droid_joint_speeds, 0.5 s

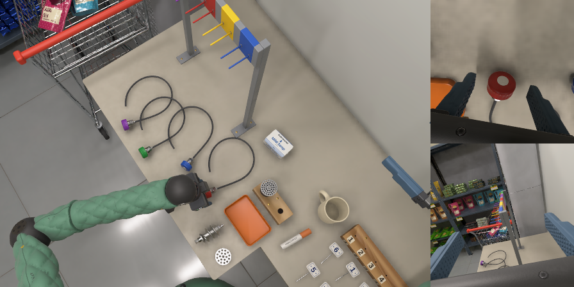R joints 49 55 13 130 -92 73 19, 571 -380 694, 78 62 -7, 62 -78 -5, 110. L joints 46 35 -64 126 -124 90 11, 579 -1 42, 12 -28 -95, 92 40 -1, 70. Torso joints 656. Camera 384 -47 1312, 28 1 -96, 2 -100 0

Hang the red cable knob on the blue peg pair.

[0.00, 0.00, 0.00, 0.00, 0.00, 0.00, 0.00, 0.00, -0.03, -0.02, -0.04, -0.05, -0.06, -0.05, -0.02, 0.36, 0.000]
